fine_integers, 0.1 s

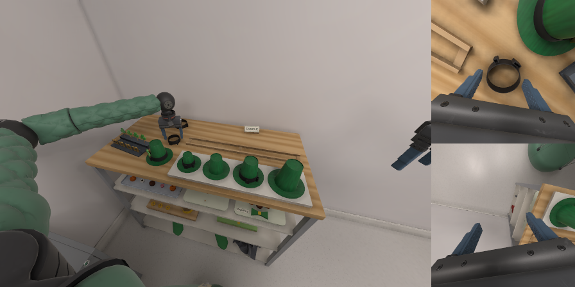R 551 -454 216, 0 0 -100, -42 91 0, 89. L 715 413 30, 0 1 -100, -36 93 1, 80. Base. Head 14 39. Camera 142 21 521, 74 19 -64, 25 -97 0
55086,-45381,21639,6790,-30651,-4,8921,71550,41333,2980,-5744,30861,93,7959,0,0,0,2488,6871

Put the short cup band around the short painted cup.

55112,-45380,21626,6790,-30651,-18,8921,71536,41367,2952,-5678,30883,100,7659,-2,-5,1,2507,6877
